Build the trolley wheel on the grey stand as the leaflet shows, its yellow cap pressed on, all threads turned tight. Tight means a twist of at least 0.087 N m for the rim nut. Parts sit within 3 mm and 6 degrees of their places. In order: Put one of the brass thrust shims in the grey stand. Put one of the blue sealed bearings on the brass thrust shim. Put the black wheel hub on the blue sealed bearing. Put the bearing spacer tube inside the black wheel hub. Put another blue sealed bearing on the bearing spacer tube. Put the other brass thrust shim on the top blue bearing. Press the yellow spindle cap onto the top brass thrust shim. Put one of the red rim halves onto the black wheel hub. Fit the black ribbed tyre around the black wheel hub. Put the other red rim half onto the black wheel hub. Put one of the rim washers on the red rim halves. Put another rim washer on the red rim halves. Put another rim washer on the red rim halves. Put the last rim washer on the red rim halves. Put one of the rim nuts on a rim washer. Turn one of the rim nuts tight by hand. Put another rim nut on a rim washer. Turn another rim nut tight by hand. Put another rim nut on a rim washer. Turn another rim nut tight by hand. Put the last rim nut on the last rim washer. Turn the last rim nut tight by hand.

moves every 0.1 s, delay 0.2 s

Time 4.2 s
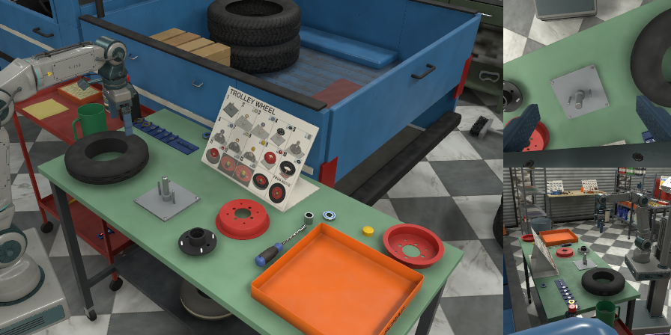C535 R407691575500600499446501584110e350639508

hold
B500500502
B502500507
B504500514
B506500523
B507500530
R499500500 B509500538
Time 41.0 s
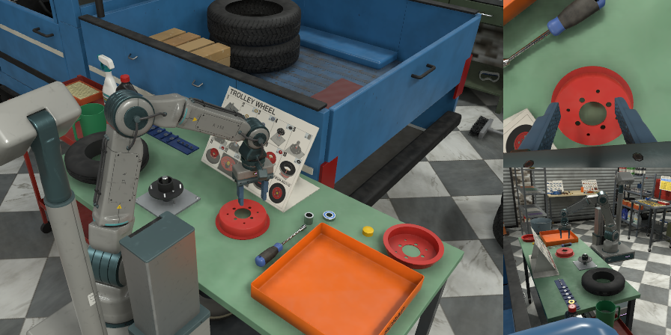C535 R505736542500600498407499463062e432643508

R503495501500501500482 B500500500
R509491502500502500500
R523492507500504500500
R537498511500507500500
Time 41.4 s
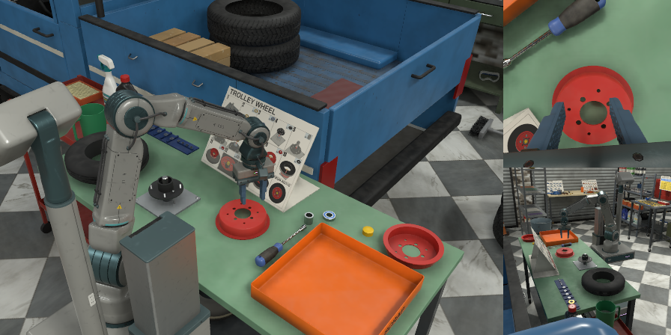C535 R506734543500600498407499464044e433643508

R550506515500509500500
R557511516500511500500
R559516517500511500500
R558521516501511499500
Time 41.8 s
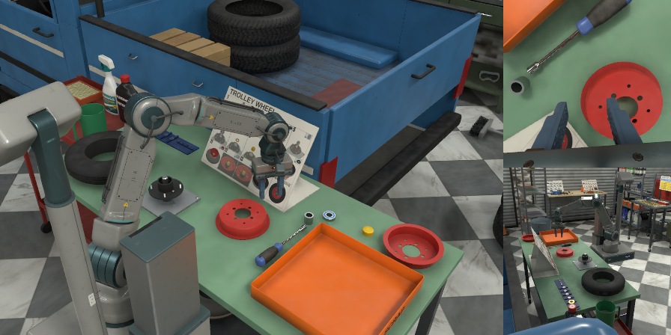C535 R528736549499600498403499477044e445652521

R552526515501510499500
R544529512501509499500
R531531509501506499500
R519529506501504499500
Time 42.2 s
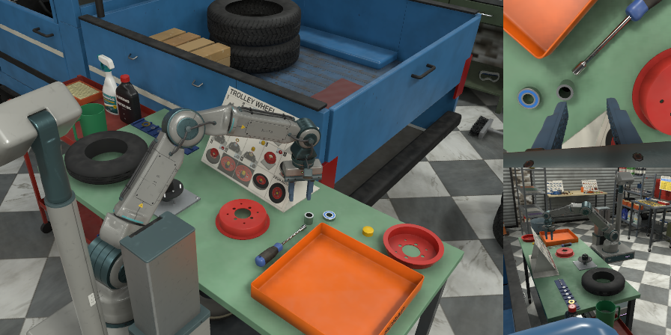C535 R546745555499600498401499489044e463668531

R509522503
R504514501
hold
hold
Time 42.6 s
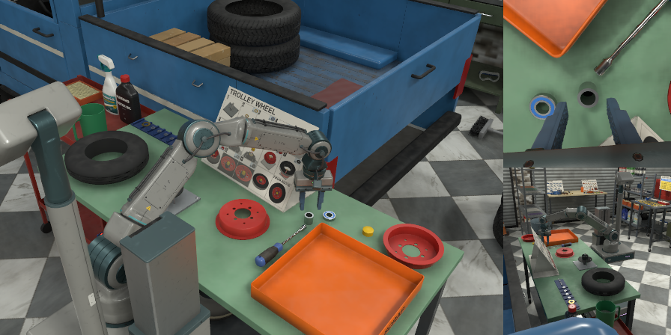C535 R551754556500600499400500493044e469675533

R500500501
hold
R500500500
hold
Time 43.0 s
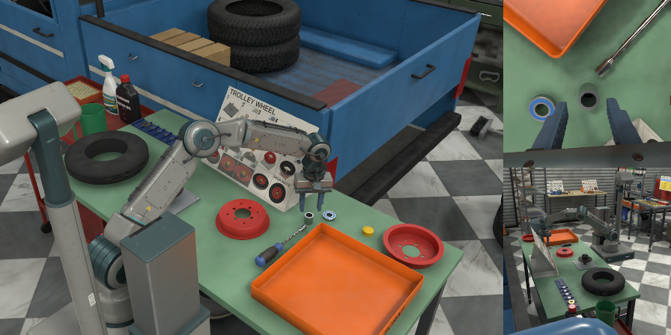C535 R551755556500600499400500492044e469675533

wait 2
R499504500
R498508501
R498513501
R499514500
R499512500
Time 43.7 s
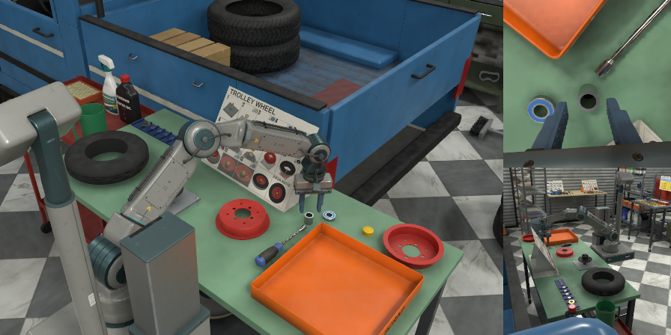C535 R551758557500600499400500492044e469675534

R500507500
R500503500
hold
hold
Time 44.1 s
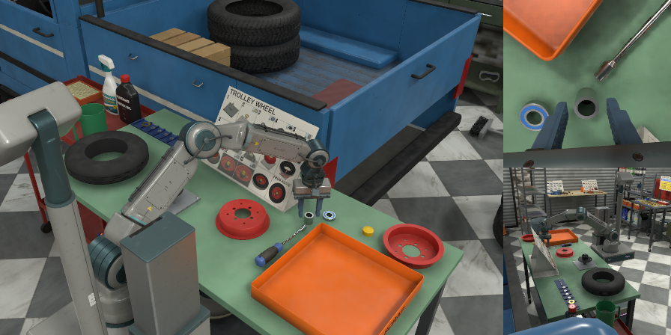C535 R551761557500600499400500492044e469677534

R500500500500500500480
hold
hold
hold
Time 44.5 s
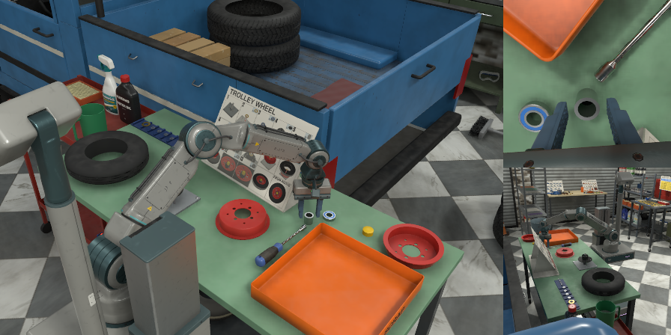C535 R551761557500600499400500492027e469677534

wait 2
R499491500
R495482501
R482470504
R465464508e467473500
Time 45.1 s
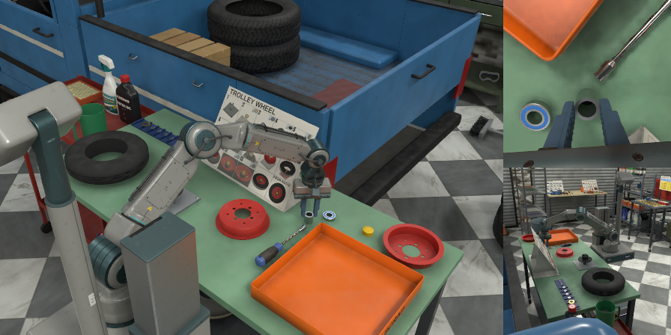C535 R550758557500600499400500492028e468675534

R449465512
R438472515
R432480516
R430485516499500501500
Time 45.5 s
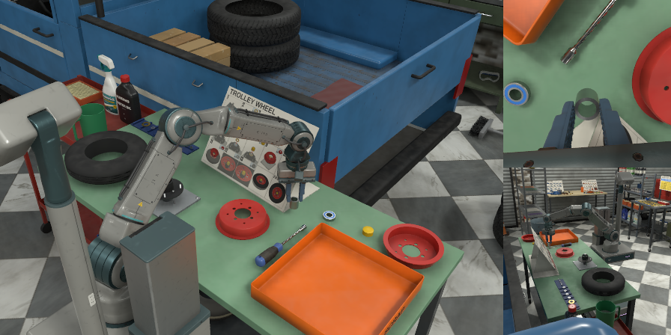C535 R532745561501600500400501492028e451662532

R430488516
R430488516
R430488516
R430488516
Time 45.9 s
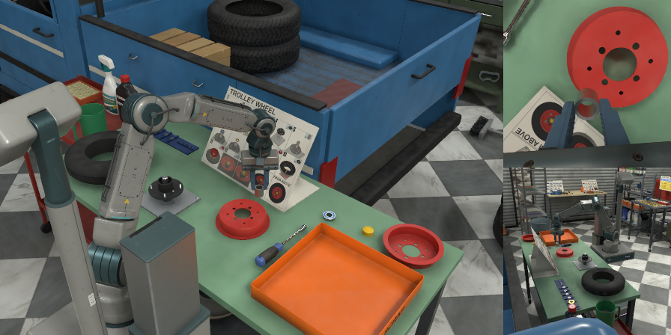C535 R504739567500600499400500492028e432651525

R430489516
R430489516
R430488516
R430489517
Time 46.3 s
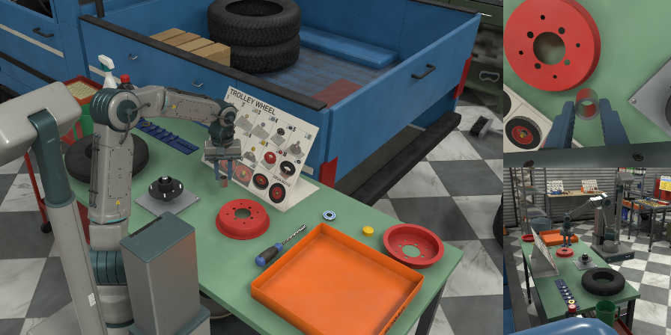C535 R475735573501600499400501493028e419644514

R431491516
R434494515
R444498513
R456504510
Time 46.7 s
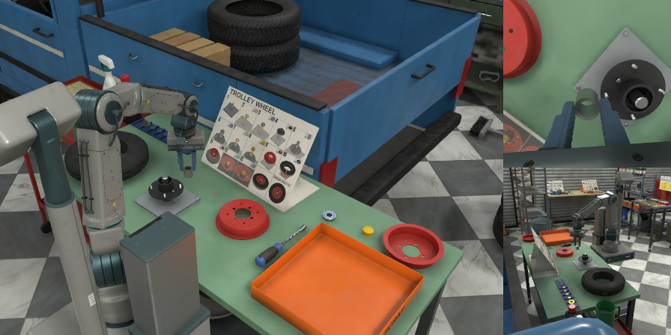C535 R444731580501600499400501493028e413641505

R472508506e490501503
R486509503
R495506502
hold
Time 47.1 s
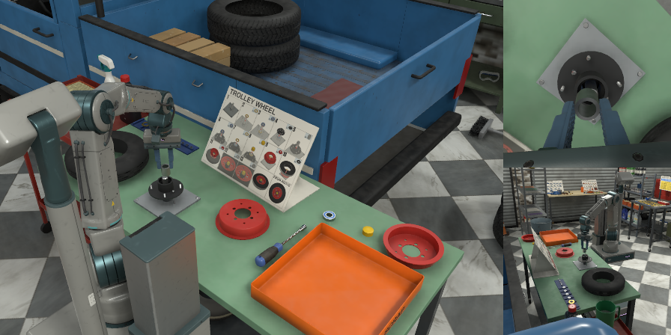C535 R434734582500600499400500493028e409641506

hold
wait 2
R500503500
R499507500
R499510500
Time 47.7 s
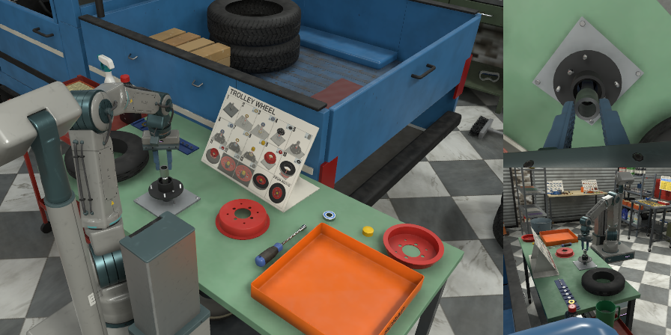C535 R434734583500600499400500493028e408641506

R500511500
R500516499
R500520499
R500520500
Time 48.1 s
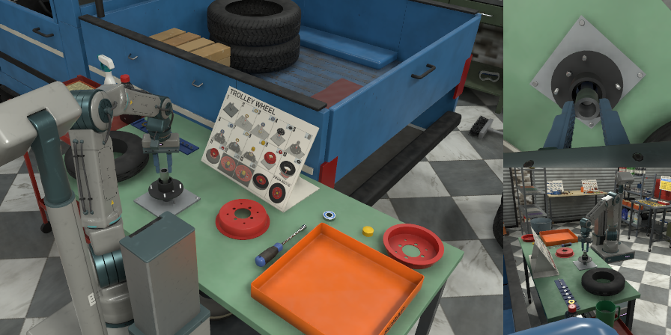C535 R434739583500600499400500493028e408642509

R500515500
R500508500
hold
hold
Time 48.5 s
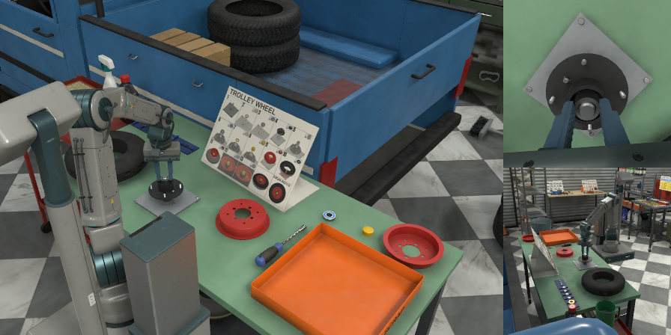C535 R434746583500600499400500492028e407643512

hold
R500500500500500500512
hold
hold
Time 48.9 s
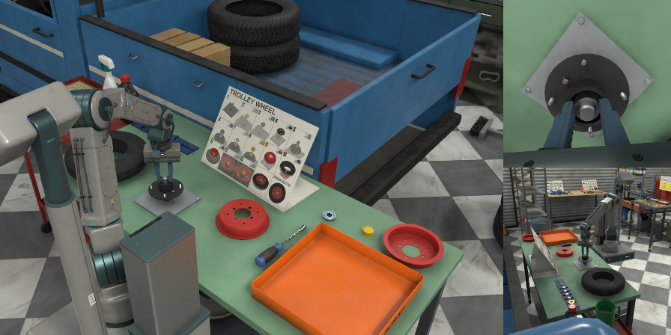C535 R434746583500600499400500492040e407643512

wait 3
R500491500
R503482499500500500516
R517474497
R533474495
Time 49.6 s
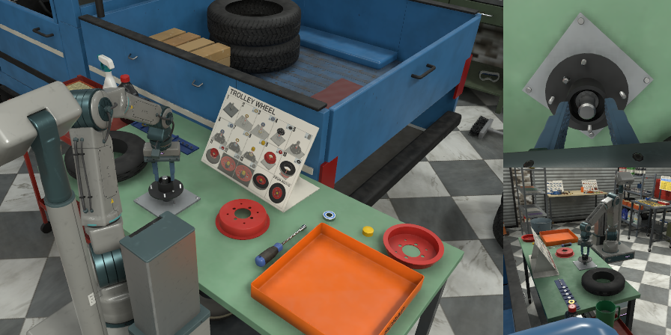C535 R435742582500600499400500492055e407643510

R552482492
R565493490
R572503488
R572508488
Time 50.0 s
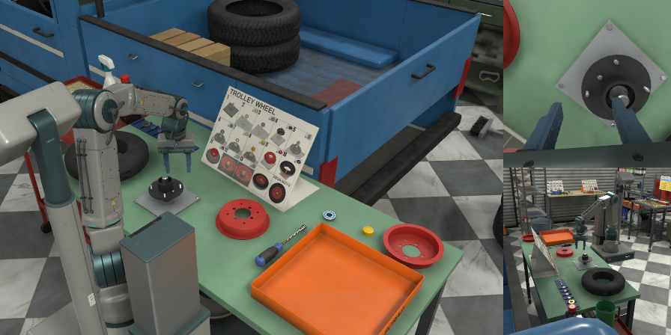C535 R453735580500600499400500493056e413642510

R572510488
R572511489
R573512488
R572512488
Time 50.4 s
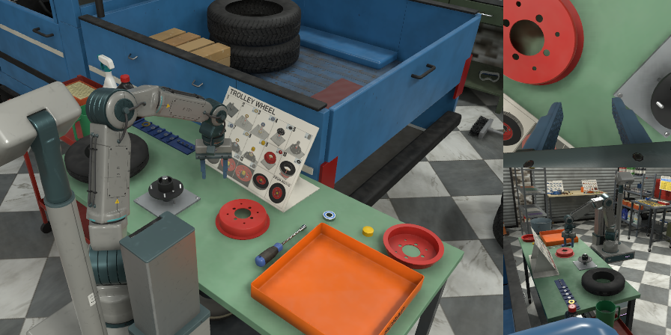C535 R482739575500600499400499492056e422647521

R572512488
R571512489
R572512488
R572511488e549533515
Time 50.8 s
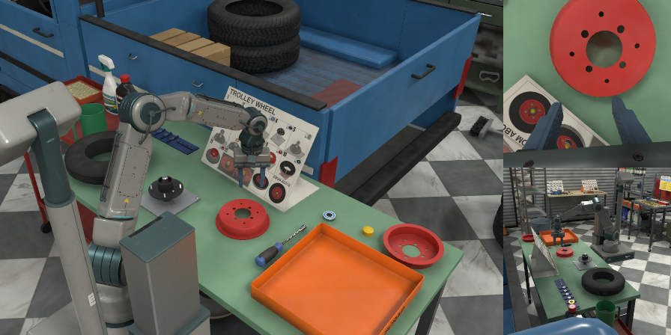C535 R515745570499600498400499492056e439656531

R572512488
R571512489
R570514489
R566516489
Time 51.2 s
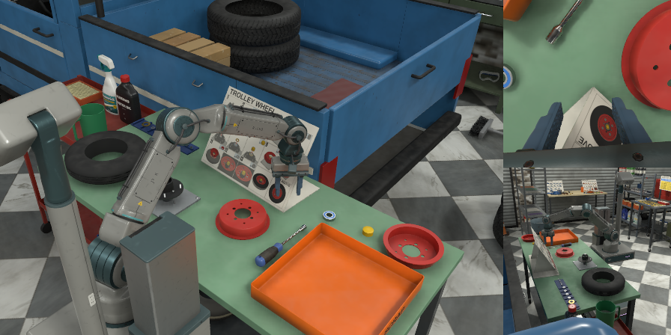C535 R541749566499600498400499492056e461671536

R556518491
R543518494
R526516497
R513513499
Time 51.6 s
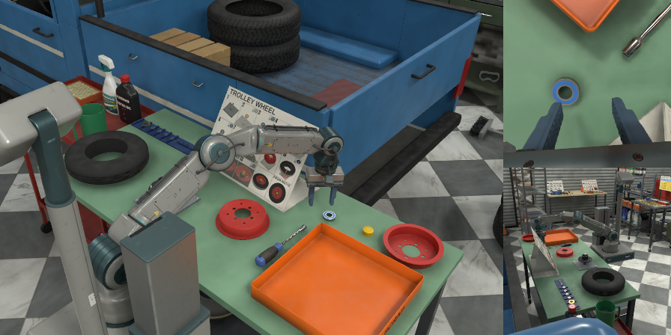C535 R564756562499600498400499492056e482690532

R505507500
hold
hold
R499499501
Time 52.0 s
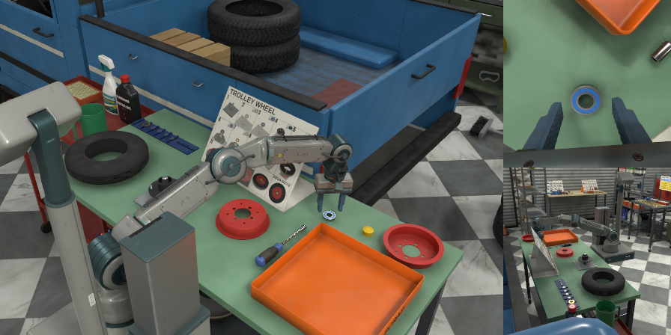C535 R568760562499600498400499492056e486695531

hold
hold
hold
R500504500
R501508501
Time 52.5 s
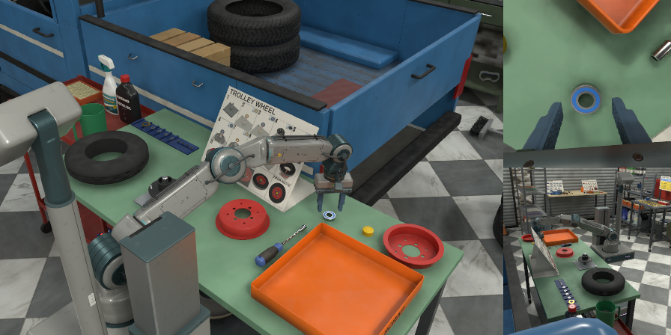C535 R568759562500600499400500492056e485695532

R501512501
R501513500
R500511500
R500508500
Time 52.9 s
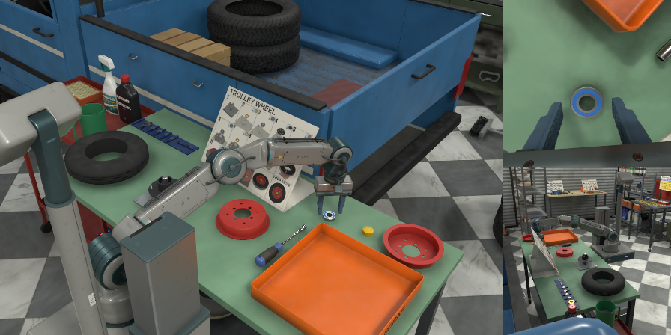C535 R568764562500600499400500492056e486697532

hold
hold
R500500500
R500500500500500500480
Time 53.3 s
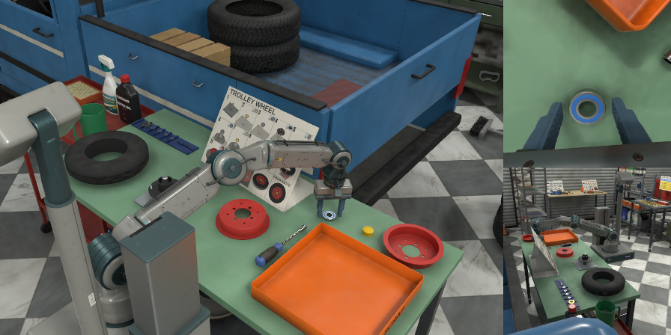C535 R568766563500600499400500492056e486697532

hold
hold
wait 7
R499492500
R498483500
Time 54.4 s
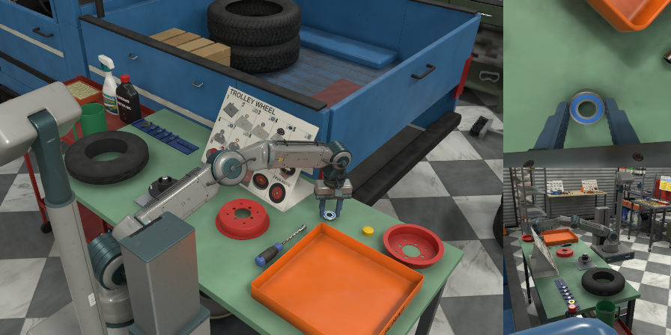C535 R568766562500600499400500492041e486697532

R491467502
R480457503
R463454506e462455509
R449461508
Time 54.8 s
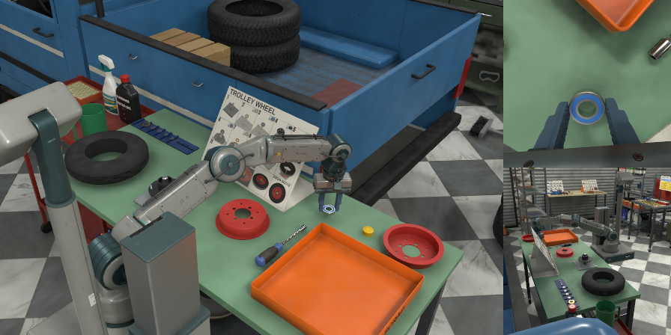C535 R564755563500600499400500493041e482690532

R439473511
R435482510
R432489510
R431491511
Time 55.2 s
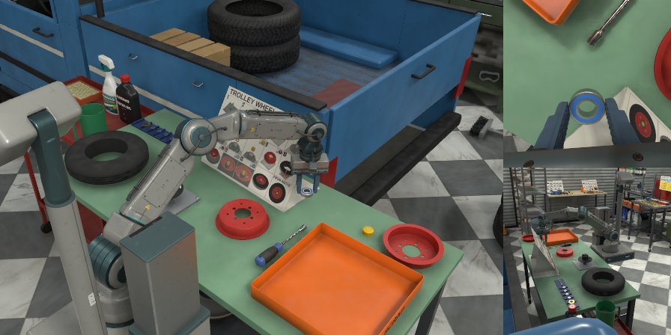C535 R542742567500600499400500493041e460670535

R432493511
R432494511
R432494511
R432493511500500500500
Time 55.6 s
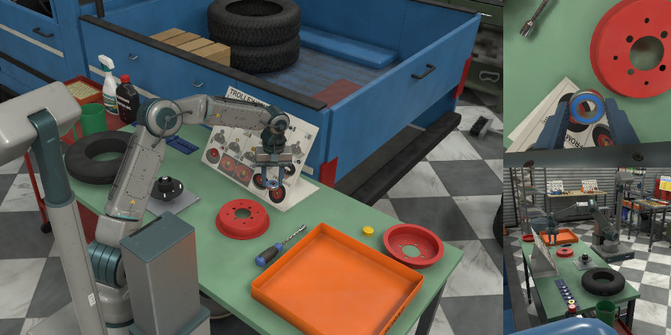C535 R511739571500600499400500493041e440656530

R432493511e460480479
R432494511e464483478
R432494511e469485477
R432494511e474487475
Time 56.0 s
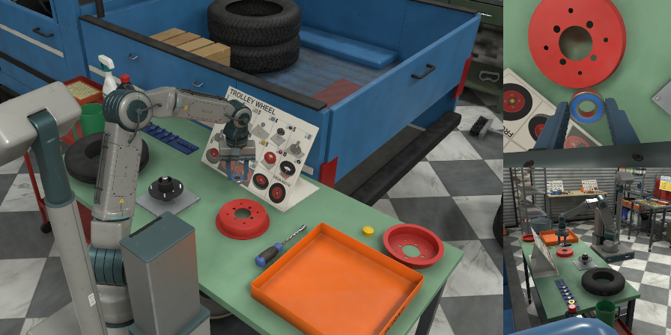C535 R486737575501600499400501493041e423647521

R432494511e478489476
R433495511e481491478
R435497510
R438500509500500501500
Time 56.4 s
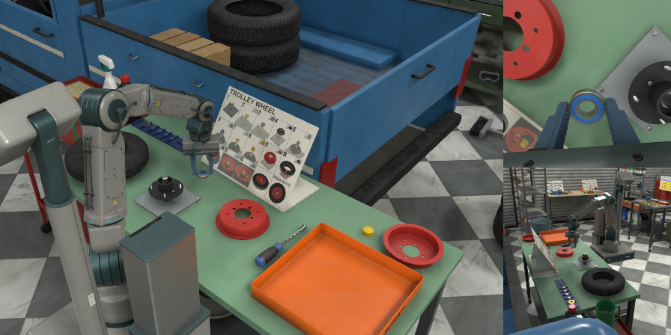C535 R459735579501600499400501493041e414643511

R447503508
R459507507
R475509505
R488510502
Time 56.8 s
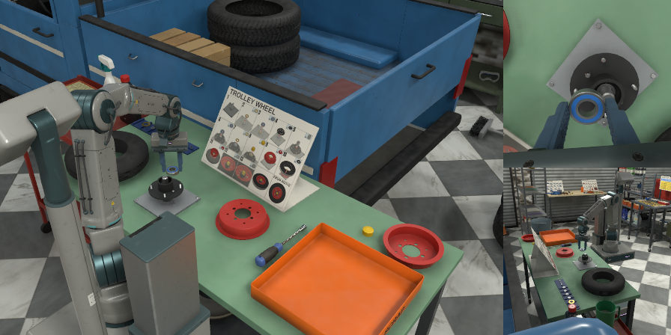C535 R437736582501600499400501493041e409641507

R496506500
hold
hold
hold
